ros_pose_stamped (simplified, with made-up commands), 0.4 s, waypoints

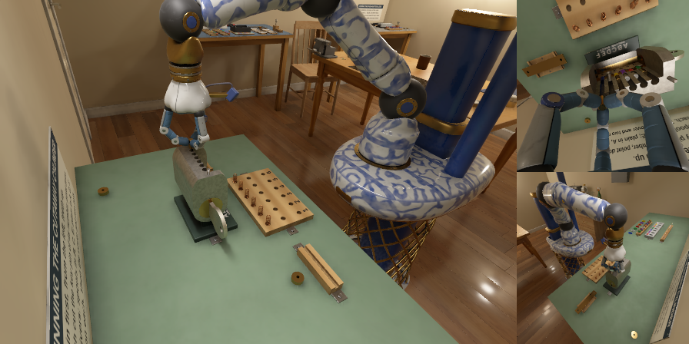R 595 -111 179, -1 0 -100, 75 66 -1, 6, tips 0 -11 132, 9 5 132, -10 6 132. Base. Camera 767 443 514, -44 -69 -58, -87 49 7
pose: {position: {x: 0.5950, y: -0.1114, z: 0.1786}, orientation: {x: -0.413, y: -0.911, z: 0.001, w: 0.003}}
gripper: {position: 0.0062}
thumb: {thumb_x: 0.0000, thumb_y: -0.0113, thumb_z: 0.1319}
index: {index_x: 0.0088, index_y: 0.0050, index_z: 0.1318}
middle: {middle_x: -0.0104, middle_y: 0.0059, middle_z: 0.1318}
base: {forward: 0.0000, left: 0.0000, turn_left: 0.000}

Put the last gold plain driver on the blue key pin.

pose: {position: {x: 0.5949, y: -0.1117, z: 0.1764}, orientation: {x: -0.409, y: -0.913, z: 0.002, w: 0.002}}
gripper: {position: 0.0000}
thumb: {thumb_x: 0.0000, thumb_y: -0.0048, thumb_z: 0.1278}
index: {index_x: -0.0005, index_y: -0.0002, index_z: 0.1248}
middle: {middle_x: -0.0010, middle_y: 0.0006, middle_z: 0.1251}
